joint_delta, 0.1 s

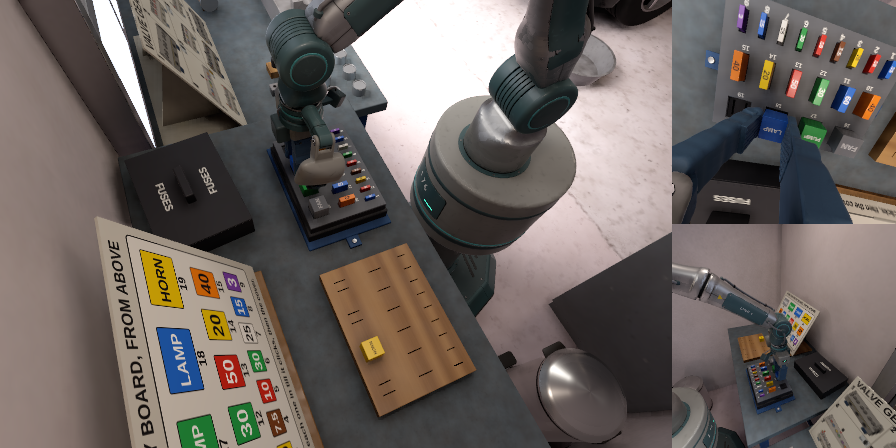R joints -5 16 110 0 54 -3, 507 43 931, 0 0 -100, -14 99 0, 27. Torso joints 64. Camera 602 475 1524, -19 -45 -88, -96 26 7

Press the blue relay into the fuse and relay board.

R501508506502488498489
